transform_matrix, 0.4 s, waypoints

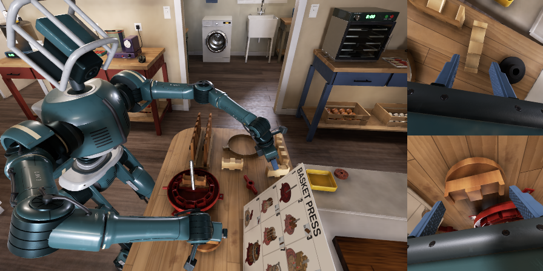R 527 -129 852, -10 42 -90, -97 -26 -1, 110. L 689 246 878, 36 20 -91, 47 -88 0, 52. Base. Camera 665 -440 1504, -31 73 -61, 93 38 -2
right matrix: 0.238 -0.966 -0.105 0.527 -0.871 -0.260 0.418 -0.129 -0.431 -0.008 -0.902 0.852; gripper: 0.110
left matrix: 0.802 0.475 0.363 0.689 0.430 -0.880 0.201 0.246 0.415 -0.005 -0.910 0.878; gripper: 0.052
base: 0.000 0.000 0.000

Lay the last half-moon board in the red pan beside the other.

right matrix: 0.237 -0.966 -0.104 0.527 -0.871 -0.259 0.418 -0.129 -0.431 -0.009 -0.902 0.830
